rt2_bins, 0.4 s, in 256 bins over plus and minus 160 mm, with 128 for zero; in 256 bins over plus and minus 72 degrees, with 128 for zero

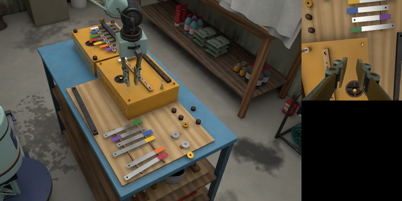R 708 -255 195, 1 2 -100, -97 23 0, 27. Base. Camera 206 -1215 1072, 39 62 -68, 86 -51 3

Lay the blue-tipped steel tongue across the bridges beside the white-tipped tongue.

0 99 64 110 128 128 69 216 128 128 128
